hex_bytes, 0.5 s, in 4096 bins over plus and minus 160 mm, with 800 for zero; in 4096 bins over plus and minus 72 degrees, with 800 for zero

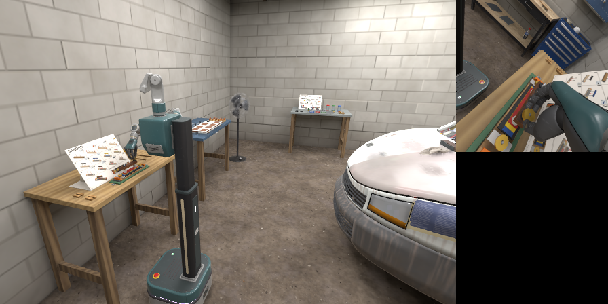R -714 655 1740, 1 100 0, -16 0 -99, 19, tips 15 30 124, 24 64 125, 6 65 125, -10 41 58, -22 40 53. Base. Camera 768, 0 33 94, 100 0 0

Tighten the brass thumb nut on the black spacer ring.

80D7FB80E804803CB1F4D80080080080080080080080080080180B7F47FC80C7F2800800800
